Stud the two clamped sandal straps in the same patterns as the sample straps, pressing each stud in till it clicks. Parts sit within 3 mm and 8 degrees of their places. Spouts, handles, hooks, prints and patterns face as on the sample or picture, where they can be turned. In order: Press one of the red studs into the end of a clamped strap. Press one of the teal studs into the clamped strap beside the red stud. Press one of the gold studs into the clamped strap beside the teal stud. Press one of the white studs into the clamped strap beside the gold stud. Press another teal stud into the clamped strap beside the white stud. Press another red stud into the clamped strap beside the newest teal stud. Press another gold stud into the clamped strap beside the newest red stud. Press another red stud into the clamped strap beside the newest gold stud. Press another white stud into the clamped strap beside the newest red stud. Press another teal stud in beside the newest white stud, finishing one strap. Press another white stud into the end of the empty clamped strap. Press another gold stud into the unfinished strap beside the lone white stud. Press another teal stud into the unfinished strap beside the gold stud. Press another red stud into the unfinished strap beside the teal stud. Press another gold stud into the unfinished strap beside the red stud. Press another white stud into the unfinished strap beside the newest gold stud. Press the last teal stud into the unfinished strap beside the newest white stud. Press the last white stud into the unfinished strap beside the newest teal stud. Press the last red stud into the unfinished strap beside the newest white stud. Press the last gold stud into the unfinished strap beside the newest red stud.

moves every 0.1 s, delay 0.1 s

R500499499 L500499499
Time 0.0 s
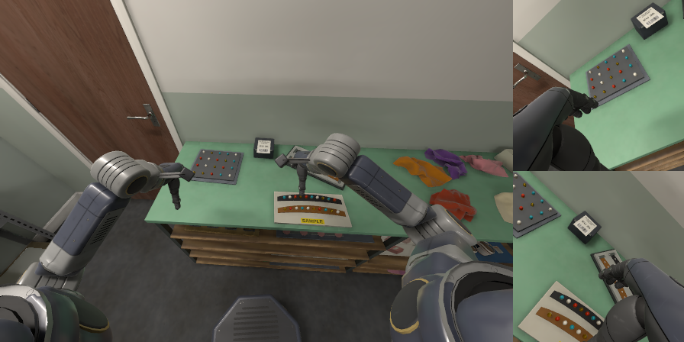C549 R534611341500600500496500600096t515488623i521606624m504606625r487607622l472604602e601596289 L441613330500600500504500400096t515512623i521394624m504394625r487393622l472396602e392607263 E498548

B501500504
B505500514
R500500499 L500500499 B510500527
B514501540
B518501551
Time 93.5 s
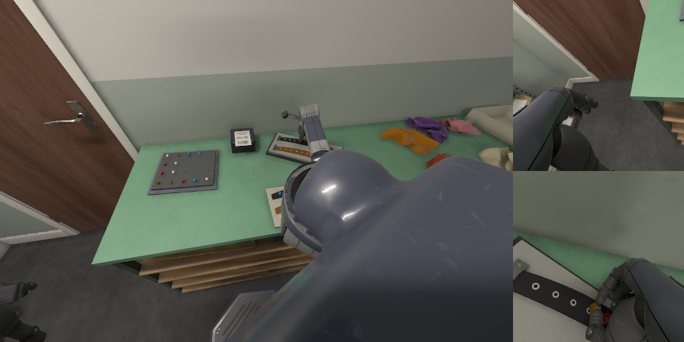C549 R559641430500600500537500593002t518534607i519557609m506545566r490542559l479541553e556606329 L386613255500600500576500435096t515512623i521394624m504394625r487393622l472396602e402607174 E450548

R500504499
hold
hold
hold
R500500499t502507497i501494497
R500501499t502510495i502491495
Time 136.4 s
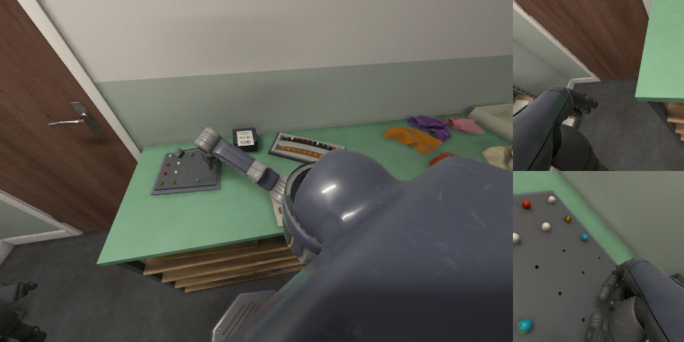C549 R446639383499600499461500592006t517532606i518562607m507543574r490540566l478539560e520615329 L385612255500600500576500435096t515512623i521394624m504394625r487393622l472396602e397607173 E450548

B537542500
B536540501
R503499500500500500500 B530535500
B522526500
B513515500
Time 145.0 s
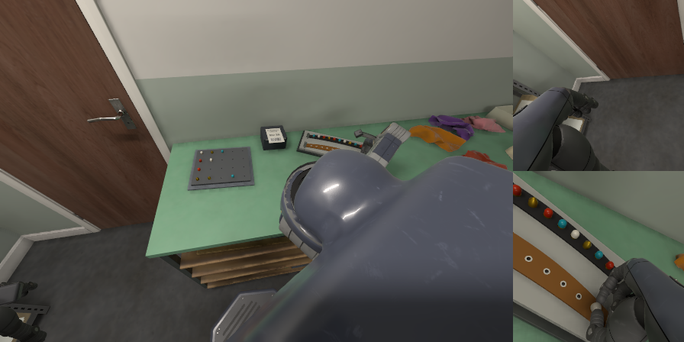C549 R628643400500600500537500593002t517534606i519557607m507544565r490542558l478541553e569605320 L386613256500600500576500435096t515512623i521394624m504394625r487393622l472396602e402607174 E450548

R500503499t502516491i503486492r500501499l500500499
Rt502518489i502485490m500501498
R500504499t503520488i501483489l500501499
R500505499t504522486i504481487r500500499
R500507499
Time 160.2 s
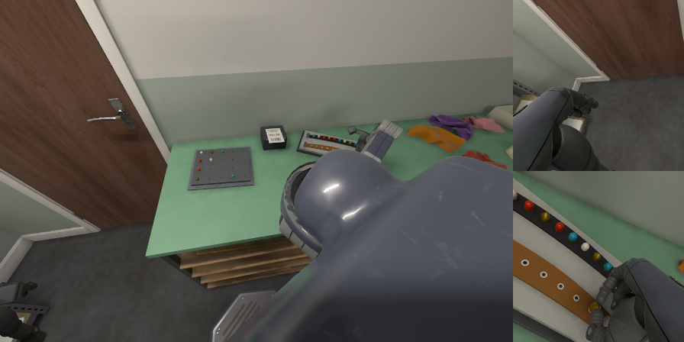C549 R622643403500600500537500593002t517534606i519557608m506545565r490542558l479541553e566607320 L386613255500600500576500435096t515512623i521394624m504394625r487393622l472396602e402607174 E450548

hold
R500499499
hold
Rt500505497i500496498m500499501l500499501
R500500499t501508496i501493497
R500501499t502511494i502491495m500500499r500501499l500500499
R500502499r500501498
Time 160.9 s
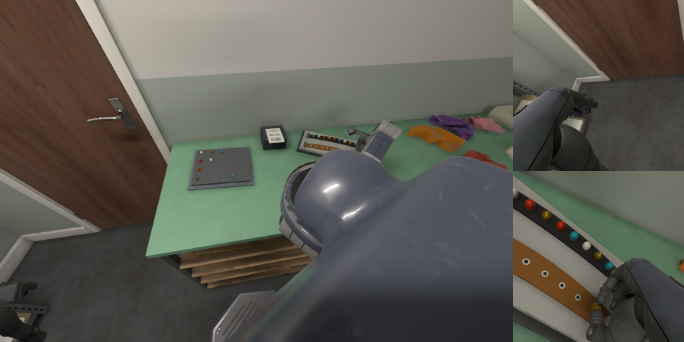C549 R622643404500600500537500593001t517534606i519557608m506544565r490542558l478541553e566607320 L386613256500600500576500435096t515512623i521394624m504394625r487393622l472396602e402607174 E450548

R500502499t502512494i502490495m500501498
R500503499t501514493i501488494l500501499
R500504499t502516491i501486492
R500505499t503518489i502484490m500500499r500501499
R500507499t503520488i504483489
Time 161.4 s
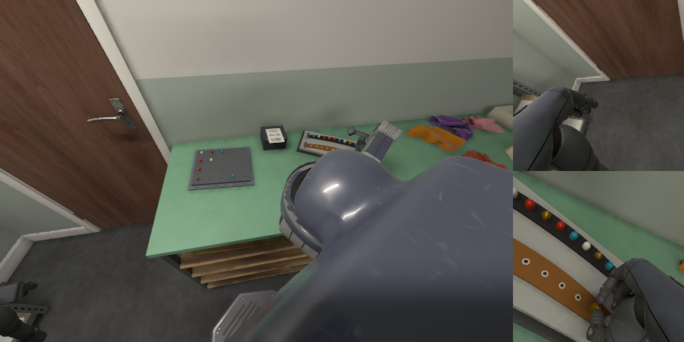C549 R622643404500600501537499593002t517534606i519557608m506545563r490543556l478542551e566607321 L386613256500600500576500435096t515512623i521394624m504394625r487393622l472396602e402607174 E450548

R500509499t503522486i504481487
R500512499t503523485i504480486
R500514499
R500516499
hold
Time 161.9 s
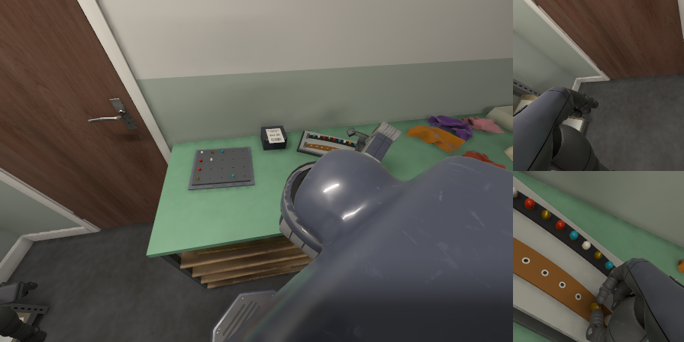C549 R623644405501600502537498593002t517534606i519557608m506545563r490543556l478542551e567607321 L386613256501600500576500435096t515512623i521394624m504394625r487393622l472396602e402607175 E450548

hold
R500511499t502518490i503484490
R500506499t501506497i501494497
R500502499t500499500i500501500
R500497499t500498500i500502500
R499489499t500496501i500504500
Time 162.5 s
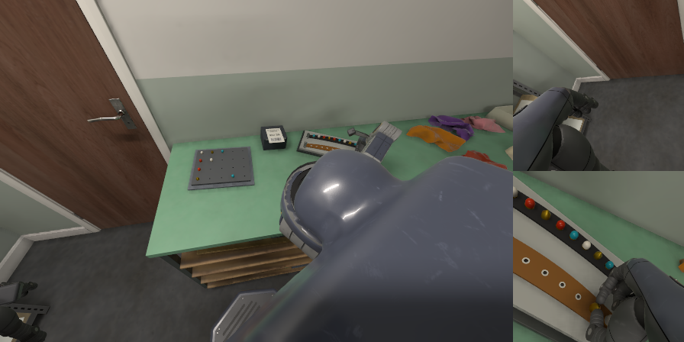C549 R622643403500600500537500593003t517533606i519558608m506545563r490543556l478542551e566607320 L386613255500600500576500435096t515512623i521394624m504394625r487393622l472396602e401607174 E450548

R496480498t500497500i499505500m500499502r500499502l500500501
R482479494500497500500t500499500m500499506r500498503l501498504
R465484491500494500500r500497504l501498505
R454491489500493500500t500501500m500500506r500499505l500499503
R450496488500493500500m500500506r500500504l500500502
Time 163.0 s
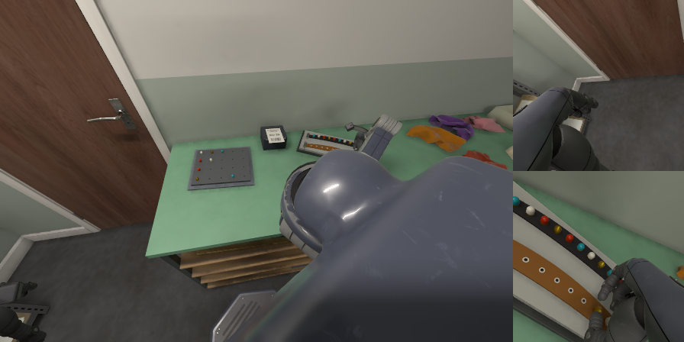C549 R608635401501600500531500595007t517531606i518563608m506544569r490541561l478540556e561613318 L386613255500600500576500435096t515512623i521394624m504394625r487393622l472396602e402607174 E450548

R449499488500492501500r500500504l500500502
R449500487500492501500r500500502
R448500487499491501500r500500502l501500502
R448500487499491501500
R449499488500491501500m500500501e485513486
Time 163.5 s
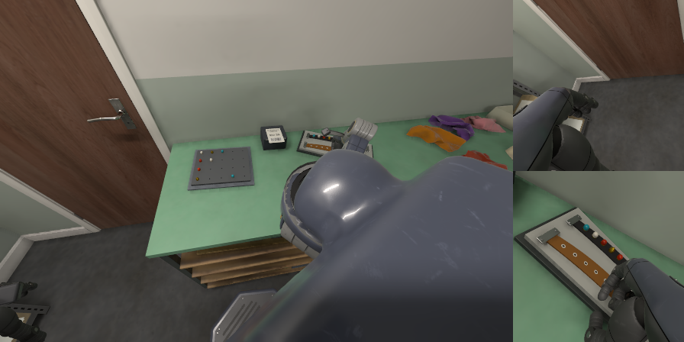C549 R580635394500600500515500599007t517531606i518563608m506544574r490541565l479540559e549624310 L386613255500600500576500435096t515512623i521394624m504394625r487393622l472396602e402607174 E450548

R449499488500490500500r500499501l500499501
R449500487500490500500
R449500488499490501500
R450500488499490501500
R450500488500490501500
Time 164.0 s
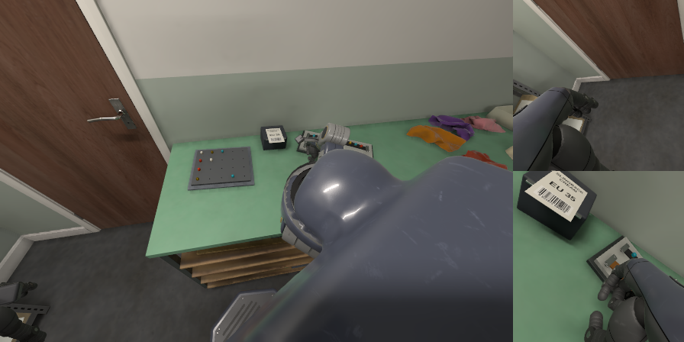C549 R554635389500600500498500600007t517531606i518563608m507544574r490540566l478539560e540630303 L386613255500600500576500435096t515512623i521394624m504394625r487393622l472396602e402607174 E450548

R449500488500491501500
R449499488500491500500
R450499488500491500500
R450500488500491501500
R450500488500491501500
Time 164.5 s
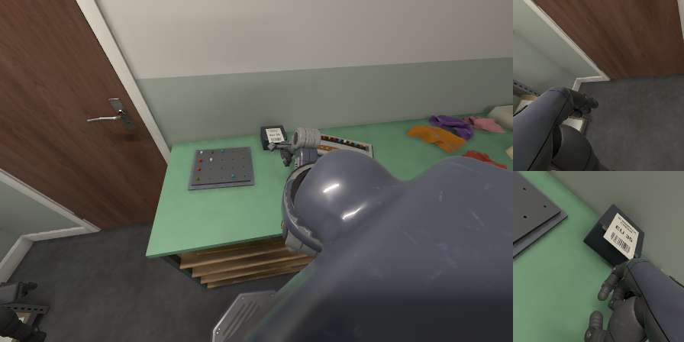C549 R525635383500600500480500598007t517531606i518563608m507544574r490540566l478539560e534633298 L386613255500600500576500435096t515512623i521394624m504394625r487393622l472396602e402607174 E450548

R450499488500491500500e496501499
R449499488500492500500e497500502
R450500488500493500500e495499504
R450500488500493501500
R450500489500494501500
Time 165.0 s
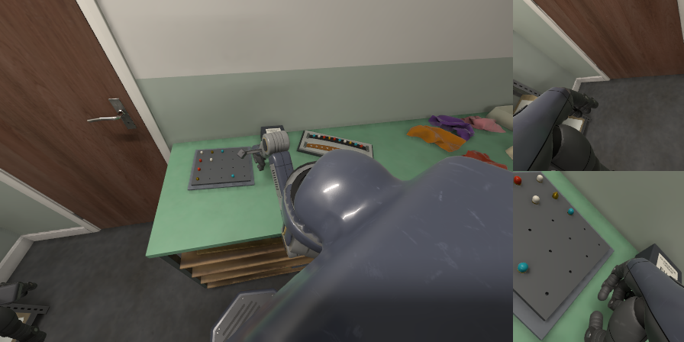C549 R496635376501600500465500594007t517531606i518563608m507544574r490540566l478539560e531633299 L386613255500600500576500435096t515512623i521394624m504394625r487393622l472396602e402607174 E450548

R453504489500496500500
R459508490
R473512493
R486513497
R495508499
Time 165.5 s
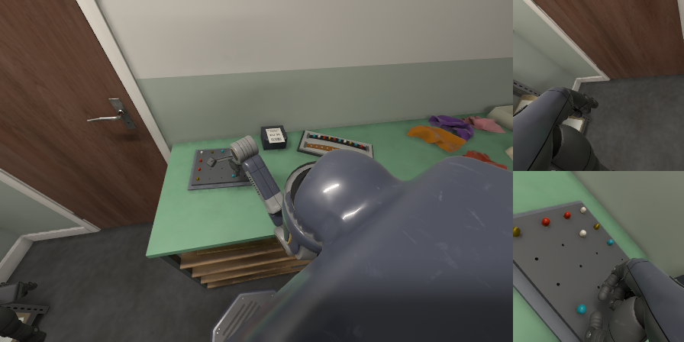C549 R475640372501600500461500592007t517531606i518563608m507544574r490540566l478539560e528633300 L386613255500600500576500435096t515512623i521394624m504394625r487393622l472396602e402607174 E450548

R500502499
hold
hold
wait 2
R502500500
hold
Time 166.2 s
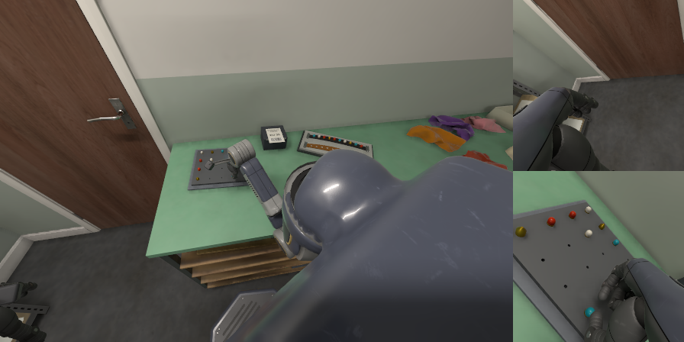C549 R474640372500600500461500592007t517531606i518563608m507544574r490540566l478539560e528633299 L386613255500600500576500435096t515512623i521394624m504394625r487393622l472396602e402607174 E450548

hold
hold
R501505499
R502510498
R501510499
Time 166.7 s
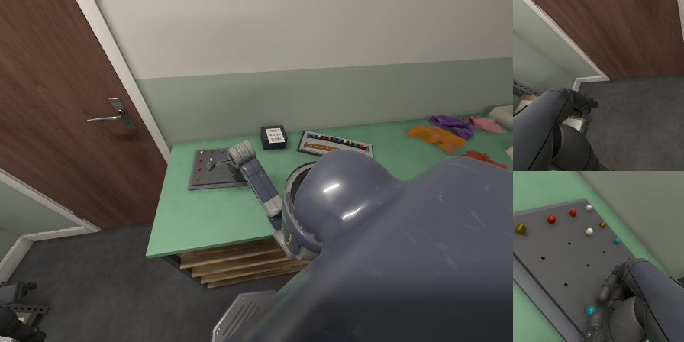C549 R475643371500600500461500592007t517531606i518563608m507544574r490540566l478539560e528633297 L386613255500600500576500435096t515512623i521394624m504394625r487393622l472396602e402607174 E450548

R501509500t500504500i500496500
R501506499t500505500i500495500
R501503499i501495500
Ri501495500
Rt500499499i500499499
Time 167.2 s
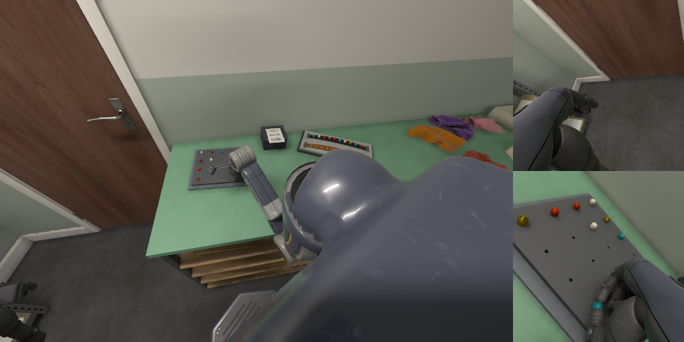C549 R475646372500600500461500592001t517535607i519558608m507544574r490540566l478539560e528634295 L386613255500600500576500435096t515512623i521394624m504394625r487393622l472396602e402607174 E450548

Rt501502498i501496498m500500497r500501498l501501498
Rt501505496i501495496r500500497
Ri501495497m500500497r500500497l501501497
Rt501507497i501494497m500500497r500500497
R500498500t500505498i500495498m500500497r500500497l500500498
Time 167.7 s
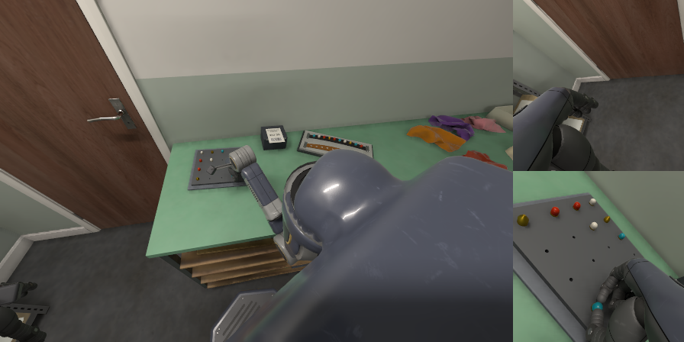C549 R475646372500600500461500592002t518534606i519558607m507544570r490540562l479540556e528634295 L386613255500600500576500435096t515512623i521394624m504394625r487393622l472396602e402607174 E450548

R500491500t500503499i500497499m500500497r500500497l500500498
R503482500m500500497r500500497l500500498
R515476503500503500500m500500497r500501498l500501498
R528476507500506500500
R540483510500507501500
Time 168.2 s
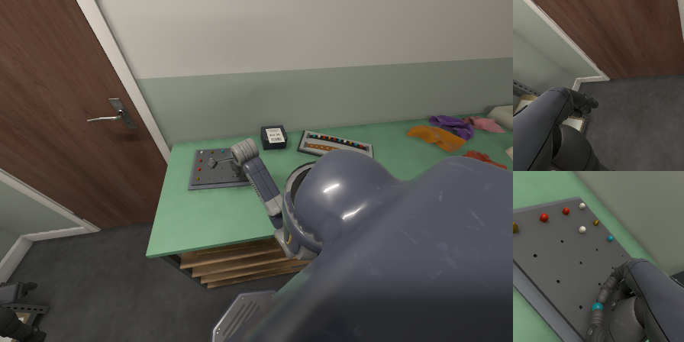C549 R481637373500600500465500594002t517534606i518558608m507544566r490541559l478541553e528633300 L386613255500600500576500435096t515512623i521394624m504394625r487393622l472396602e402607174 E450548

R548492511500507500500
R550498512500508500500
R550499512500508500500
R550500512500508500500e510499499
R550500512500509500500
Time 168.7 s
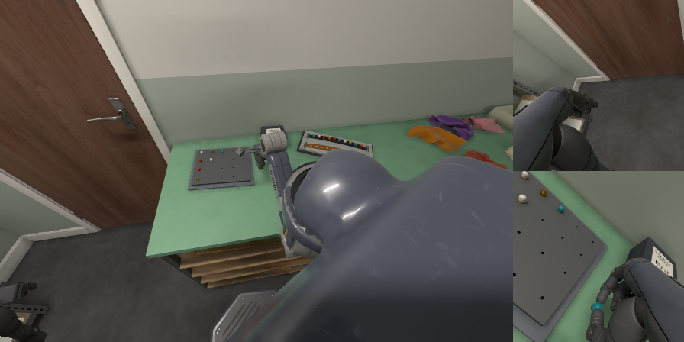C549 R508635380500600500479500598002t517534606i518558608m507544566r490541559l478541553e532633298 L386613255500600500576500435096t515512623i521394624m504394625r487393622l472396602e402607174 E450548

R550499512500510500500
R550499512500510499500
R550500512500509499500
R549500512500509500500
R549499512500510500500t501503499r500501500
